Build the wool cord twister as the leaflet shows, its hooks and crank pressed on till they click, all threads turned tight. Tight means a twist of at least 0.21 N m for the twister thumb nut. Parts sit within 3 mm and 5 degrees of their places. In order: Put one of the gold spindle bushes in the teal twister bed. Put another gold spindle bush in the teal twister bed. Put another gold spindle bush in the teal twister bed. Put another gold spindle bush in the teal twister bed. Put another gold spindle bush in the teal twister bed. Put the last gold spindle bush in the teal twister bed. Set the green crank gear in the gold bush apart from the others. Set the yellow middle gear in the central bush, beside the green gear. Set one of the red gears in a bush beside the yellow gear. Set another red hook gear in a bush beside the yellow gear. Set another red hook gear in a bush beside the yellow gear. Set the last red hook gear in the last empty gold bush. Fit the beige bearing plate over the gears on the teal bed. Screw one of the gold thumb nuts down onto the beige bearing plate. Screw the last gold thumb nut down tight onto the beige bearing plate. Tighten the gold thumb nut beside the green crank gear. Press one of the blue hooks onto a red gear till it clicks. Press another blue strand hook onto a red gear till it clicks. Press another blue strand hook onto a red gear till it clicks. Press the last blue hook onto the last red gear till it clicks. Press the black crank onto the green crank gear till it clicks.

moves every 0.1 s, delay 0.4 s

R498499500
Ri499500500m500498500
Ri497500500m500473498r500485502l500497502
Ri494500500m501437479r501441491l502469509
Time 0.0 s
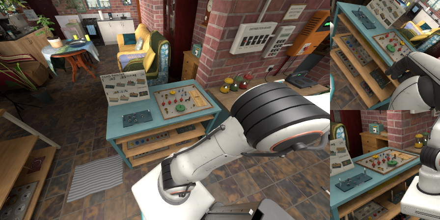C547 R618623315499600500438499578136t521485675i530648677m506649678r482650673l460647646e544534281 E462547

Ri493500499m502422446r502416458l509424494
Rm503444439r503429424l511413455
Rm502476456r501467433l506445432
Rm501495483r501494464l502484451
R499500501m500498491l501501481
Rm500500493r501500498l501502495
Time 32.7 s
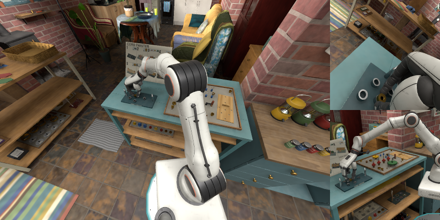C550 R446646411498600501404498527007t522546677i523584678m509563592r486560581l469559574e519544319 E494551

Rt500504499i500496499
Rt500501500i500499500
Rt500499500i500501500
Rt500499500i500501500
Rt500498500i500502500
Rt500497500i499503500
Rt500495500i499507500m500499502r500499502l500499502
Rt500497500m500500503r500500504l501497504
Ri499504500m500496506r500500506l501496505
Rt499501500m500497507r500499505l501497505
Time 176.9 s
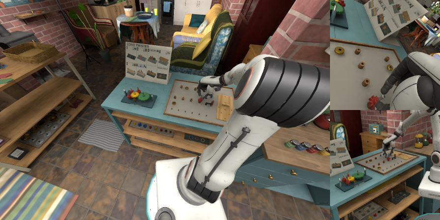C550 R571637399497600504446495584006t522547676i522586678m509562604r486557592l470556583e552528290 E494551

Rt500503501i500497501
Ri500498501
Rt500505500i501495500
Rt500506500i501494500
Rt500505500i501494500
Rt500505500i501494500
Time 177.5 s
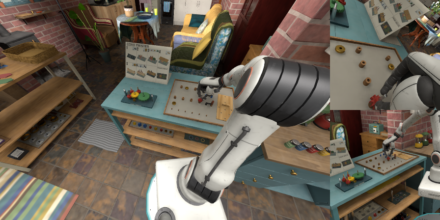C550 R571638399497600504446495584004t521548677i522584678m509562605r486557594l470556584e552528290 E494551

Rt500502499i500496499
Rt500506497i501493497m500500496r500500496l501500497
hold
Rt500509498i501492498m500500495r500500496l501501496
Rt501509498m500500495r500500496l501501496
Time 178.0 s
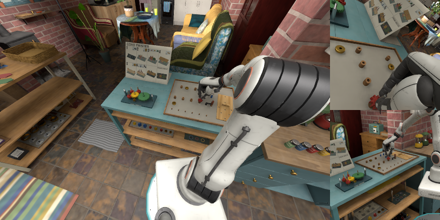C550 R571638399497600504446495584000t522554677i523579679m509562605r486557594l470556584e552528290 E494551

hold
Rm500500496r500501496l500501497
Rt501508498m500500496r500501496l500501497
R500498499
R500489499m500501496r499501497l500501497
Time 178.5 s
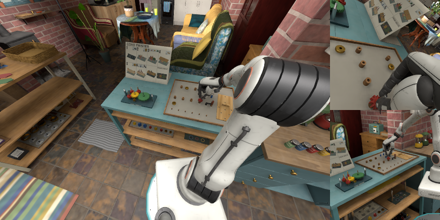C550 R571638399497600504446495584000t521554677i523578679m509562598r486557588l470557579e552528290 E494551

R500478499
R497464499500498500500
R493456499500495500500r500502499
R483457499500493500500
R473462500499492500500
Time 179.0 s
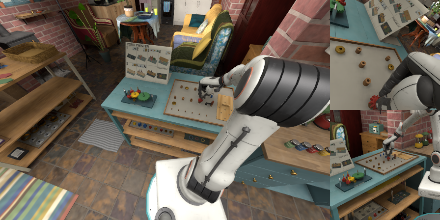C550 R571635399497600505446495584000t521554677i523578679m509563593r486558583l469558575e551528288 E494551

R461473500499491500500
R453484500500490500500
R448492500500489501500
R447497500500489501500
R448500500500489501500
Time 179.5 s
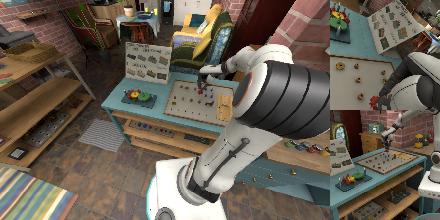C550 R562614399498600505437495578000t521554677i523578679m509563592r486560582l469559574e546526282 E494551

R447499500500488501500
R447499500500488501500
R447500500500488502500
R447500500500488502500
R447499500501488501500
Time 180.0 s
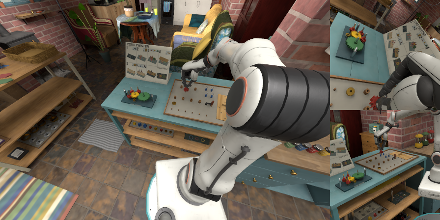C550 R531611399497600503421496561000t521554677i523578679m509563592r486560582l469559574e543526282 E494551

R447499499501488501500
R448499499500488502500
R448500500500488502500
R448500501501488502500
R448499500501488502500
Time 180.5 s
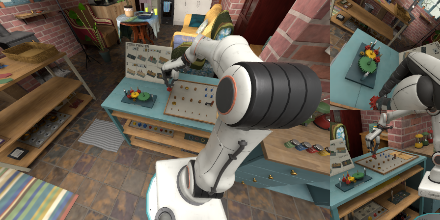C550 R502611399497600503409496542000t521554677i523578679m509563592r486560582l469559574e540527287 E494551

R447499499500488501500
R448499500500489501500
R447501500500490502500
R452507500501491502500
R456516499501491502500t502508498
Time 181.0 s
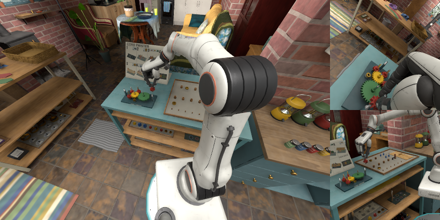C550 R473611399496600501402496520000t521554677i523578679m509563592r486560582l469559574e533530298 E494551

R467527500500492502500
R480535500500493502500
R491533500
R499524500501499501500
R502512499
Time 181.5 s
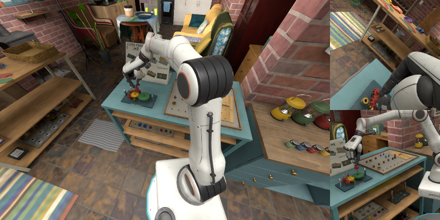C550 R450616399496600501400496503000t521554677i523578679m509563592r486560582l469559574e523537310 E494551

hold
hold
R501499500
hold
R501500500500502501500
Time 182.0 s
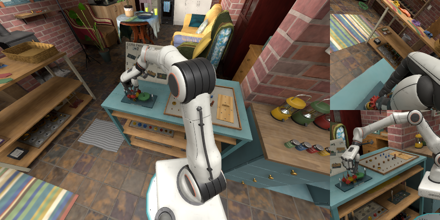C550 R446629399495600500400495498000t521554677i523578679m509563592r486560582l469559574e522539313 E494551

R501501500500506501500
R501502500500508502500
R500501500500508502500
R501502499500506501500
R501502499
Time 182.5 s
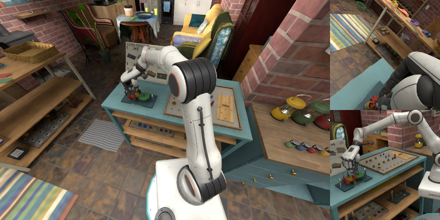C550 R446630400494600500400494502000t521554677i523578679m509563592r486560582l469559574e522539312 E494551

R501501499
R501501499
R501501499
R501502499
R501504499
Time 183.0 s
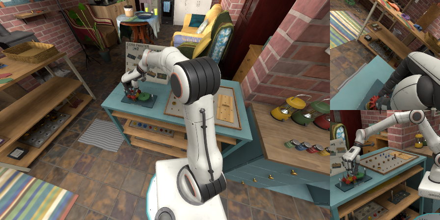C550 R445631400493600501401493511000t521554677i523578679m509563592r486560582l469559574e523538311 E494551

R501504499
R501504499
R501503499
R501504499
R501504499
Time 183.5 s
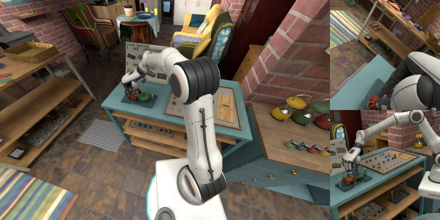C550 R445634400493600501401493511000t521554677i523578679m509563592r486560582l469559574e522538311 E494551

R501502500
R501500500
hold
hold
Rt501504499i501496499
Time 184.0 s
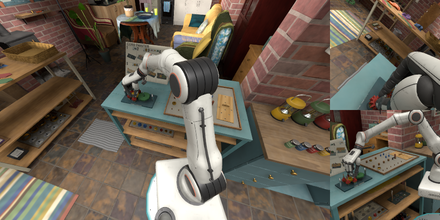C550 R445635400493600501401493511000t521554677i523578679m509563592r486560582l469559574e522538312 E494551

Rt500501500i500499500
Rt500499500i500501500
Rt500498500i500502500
Rt500498500i500502500
Rt500497500i499503500
Rt500494499i499507499m500498504r500498504l501498503
Rt500496499i499506499m500498506r500497505l501497504
Rt500498499m500500505r500497506l501496505
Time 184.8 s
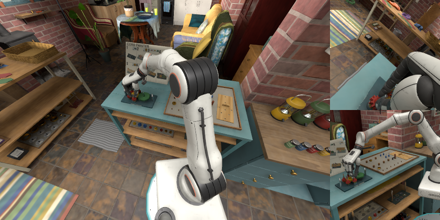C550 R445636400493600501401493511000t521551677i523580679m509563592r486560582l469559574e522538312 E494551

Ri500501500m500500503r500497505l500499506
R501498499t500501500m500500503r500498504l500500505
R501497499m500500503r500500503l500501504
R501493499t500494500i499506500m500500503r500501502
R501489499t500488500i499511500m500500503r500501502l501500502
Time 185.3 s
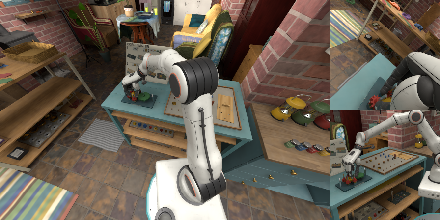C550 R445636400493600501401493511006t521547676i522586678m509562598r486556588l470554580e522538312 E494551

R502483499t500495500i499505500m500500503r500501502
R503475499t500494500i499506500m499500503r500501502
R510472498t500492500i499509500m499500503
R521475498500501500500t500485500i500514500
R534484497i500512500m500500501
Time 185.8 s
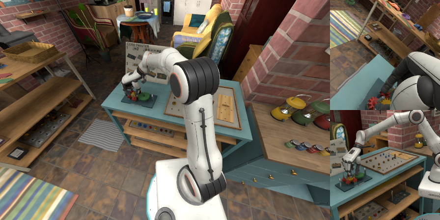C550 R446631400493600501401493511018t521539676i522594678m509562603r486556593l470555585e523538311 E494551

R545493496499501500500
R552498495499502499500
R554500495499502499500
R553500495
R554500495499502499500
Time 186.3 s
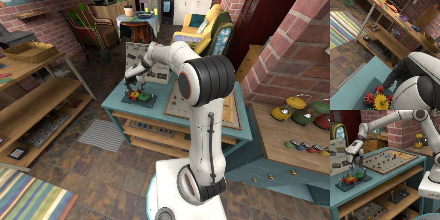C550 R462621399492600501401492513039t521525676i521608678m509562605r486557594l470555585e529533304 E494551

R553500495
R553500495499502498500
R553500496499502498500
R554500495499502498500
R554501495
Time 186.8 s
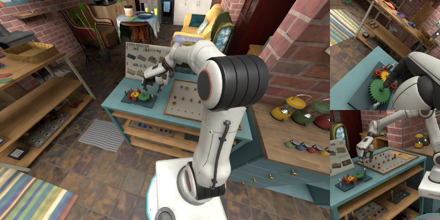C550 R488621397492600502402491516039t521524676i521608678m509562605r486557594l470555585e537530297 E494551

R553501495499502499500
R554500496499502499500
R554500496499502498500
R553500496499502498500
R554500495499502498500
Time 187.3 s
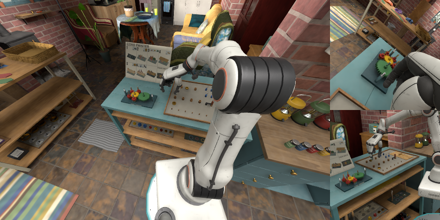C550 R517621395492600502402492520039t521524676i521608678m509562605r486557594l470555585e544529294 E494551

R553501495499502499500
R553501496499502499500
R553501496499502498500
R554500495499502498500
R553500495499502499500
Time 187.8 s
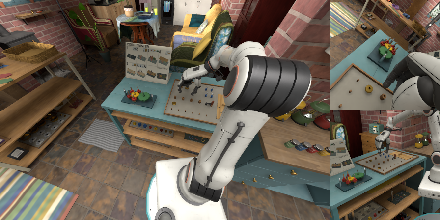C550 R546621393493600503403492524039t521524676i521608678m509562605r486557594l470555585e550529295 E494551

R553501496499502499500
R554501496499502498500
R552500496499502498500
R553500496
R552501495499501499500
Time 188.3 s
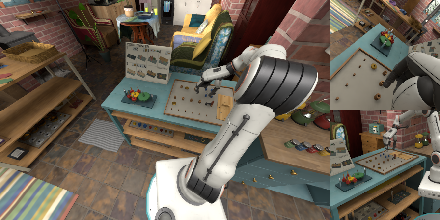C550 R575621391493600503404493528039t521524676i521608678m509562605r486557594l470555585e560533300 E494551

R551506495500502499500
R548513496500502499500
R540524497
R527535498499501498500
R514538499
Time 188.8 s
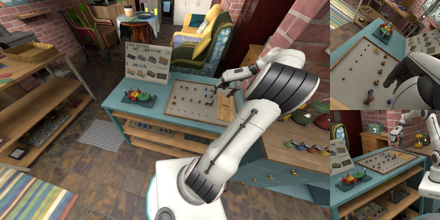C550 R607623388494600503405494532039t521524676i521608678m509562605r486557594l470555585e574540305 E494551

R505530500
R501519500501500499500
hold
hold
hold
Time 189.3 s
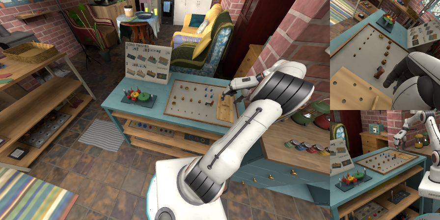C550 R617639388495600501406495533039t521524676i521608678m509562605r486557594l470555585e583549310 E494551

hold
R499507500t500501500i500499500
R500514501t500505500i500495500m500500499r500500499l500500499
R500516501t500502500i500498500m500500501r499500500l500500499
R499512500m500500501l500501500
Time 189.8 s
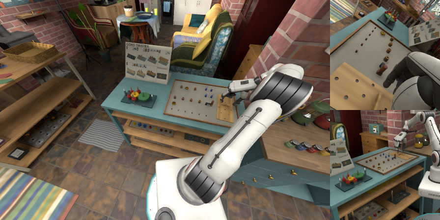C550 R617641388495600502406495533039t521524676i521608678m509562605r486557594l470555585e583549311 E494551

R498507499m500500501r500500501l500500501
hold
R499499499l501500500
Rt500503500i500496500
Rt500505500i500494500
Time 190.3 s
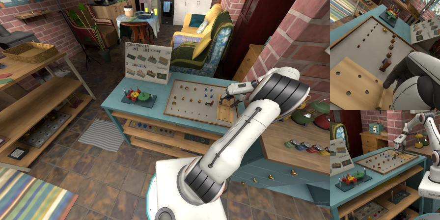C550 R617648388495600502406495533036t521527676i522606678m509562606r485557594l470556585e585551312 E494551

hold
Rt500504500i500494500
Rt500504500i500499499
Rt500504500
Rt500502500i500495499m500500499r500500499
Rt501506499i501489499m500500496r500500497l500500497
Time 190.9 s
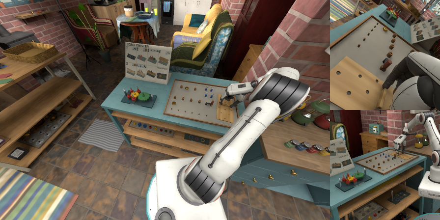C550 R617648388495600502406495533030t521531676i522602678m509562606r486557594l470556585e584551312 E494551

Rt501511498i501484498m500499495r500500496l500500496
Rt501513497i501485497m500500495r500500496l501500496
Rt501514497i501485497m500500495r500500496l501501496
Rm500500495r500500496l501501496
Rm500500496r500501496
Rm500500496r500501496l500501497
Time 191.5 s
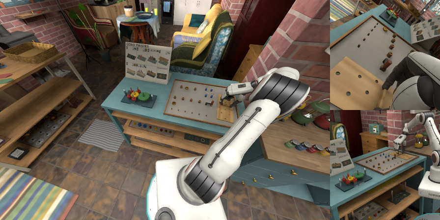C550 R617647388495600502406495533026t521532677i522599678m509561602r486557591l470556582e584551312 E494551

Rt501514497m500500496r500501496l500501497
R500498499m500500496r499501496l500501497
R500490499m500501496r499501497l500501497
R499481499
R498470499500501500500m500502498r500502498l500501498
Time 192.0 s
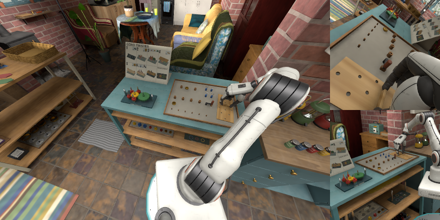C550 R617648388495600502406495533026t521533676i521598678m509561594r486558584l470558576e584551312 E494551

R496462499500503500500
R490459499500506500500
R483461497500508500500r499502499
R474468497500509500500
R466475496500510500500
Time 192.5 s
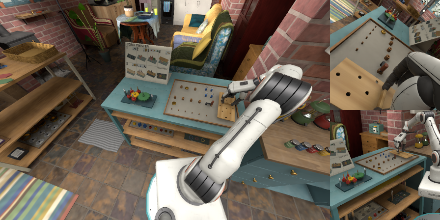C550 R617638388495600502406495534027t521533676i521598678m509563590r486559580l469559573e582547309 E494551

R457484496500511500500
R452491495500512501500
R449496495500513501500
R448498495501513501500
R448498494501514500500
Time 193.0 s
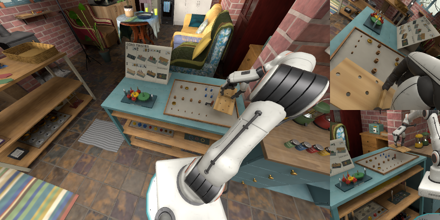C550 R604621387496600503413495550027t521533676i521598678m509564589r485561580l469559572e567534298 E494551

R448498494501515500500
R448498495501515501500
R447499495501515501500
R448499495501515500500
R448498495502515500500
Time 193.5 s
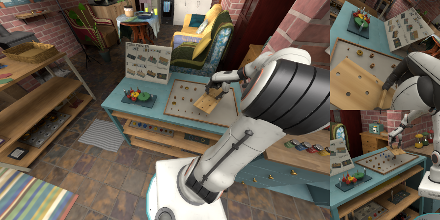C550 R576620385497600503429496571027t521533676i521598678m509564589r485561580l469559572e548526280 E494551

R450498496502515501500
R452499496501515501500
R457499496501513501500
R462498497501511500500
R466498497501510500500
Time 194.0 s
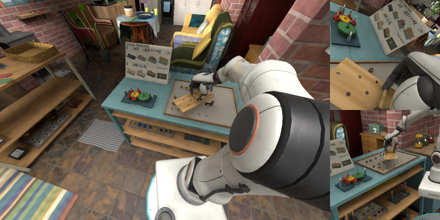C550 R545620382498600504456495590027t521533676i521598678m509564589r485561580l469559572e537525259 E494551

R467499497501509501500
R468498497501509501500
R468499497500509501500t500514497
R469499498501508501500
R468499498501508501500
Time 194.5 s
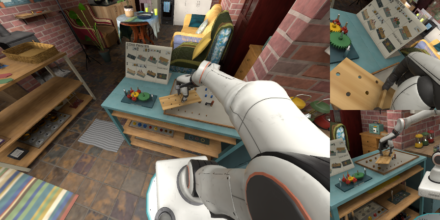C550 R525620381499600505476495597027t521533676i521598678m509564589r485561580l469559572e540527248 E494551

R468499497500509501500
R466499497500509501500
R459499497500511501500
R454499497500512501500
R451499497500512500500
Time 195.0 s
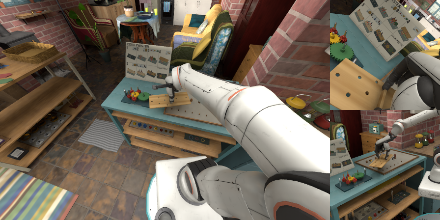C550 R509620380500600506491494599027t520533676i521598678m509564589r485561580l469559572e546527249 E494551

R451500496500511500500
R455500496500510501500
R463500497499508501500
R473502498499505501500
R483504499499503501500
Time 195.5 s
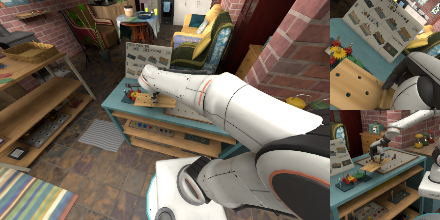C550 R484619378501600506513493599027t520533676i521598678m509564589r485561580l469559572e543525264 E494551

R492503499
hold
R502499499500500501500
hold
hold
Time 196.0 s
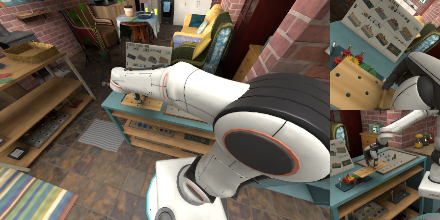C550 R468621376502600506525494597027t520533676i521598678m509564589r485561580l469559572e535525273 E494551

hold
hold
R502499500
hold
R502498500
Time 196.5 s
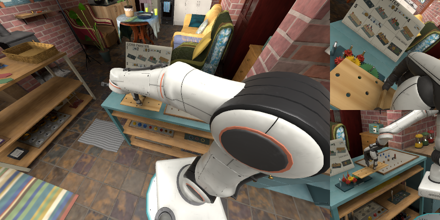C550 R468621376501600506525494597027t520533676i521598678m509564589r485561580l469559572e536525273 E494551

hold
R501499500500501500500
hold
R499499503
R497499510
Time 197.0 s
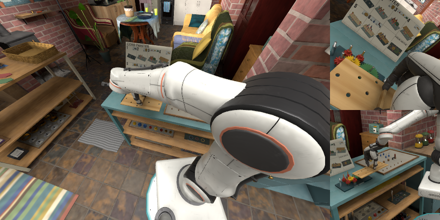C550 R469621376501600506525494597027t520533676i521598678m509564589r485561580l469559572e536525272 E494551

R494499518
R491499524
R489498528501500501500
R488499529501500502500
R488499530
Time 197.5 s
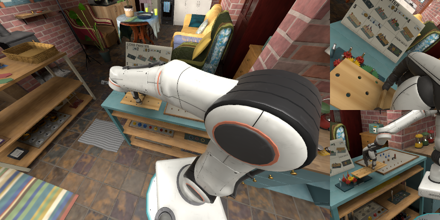C550 R466621382502600505526495596027t520533676i521598678m509564589r485561580l469559572e532525276 E494551

R488498530
R489498529501501501500
R489498527
R491500523
R493503517
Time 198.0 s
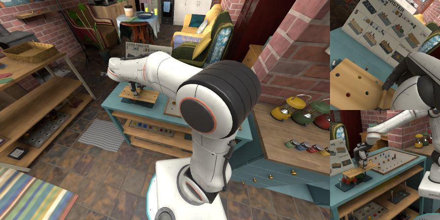C550 R459621399500600505526495596027t520533676i521598678m509564589r485561580l469559572e523528287 E494551

R496507510
R499510505
R501509501
hold
hold
